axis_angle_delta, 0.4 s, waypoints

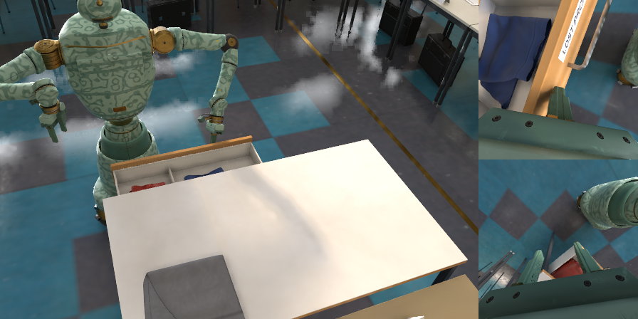R 404 -252 993, 2 0 -100, -87 50 -2, 60. L 380 386 736, 46 -28 -84, -89 -14 -44, 0. Base. Camera 1845 -30 2150, -67 25 -70, 32 95 4

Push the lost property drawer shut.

right position: 0.0 0.0 0.0; rotation: 0.88 0.47 -0.06 0.1
left position: 4.0 0.0 0.1; rotation: -0.06 -1.00 -0.03 0.5
base: 0.0 0.0 0.0
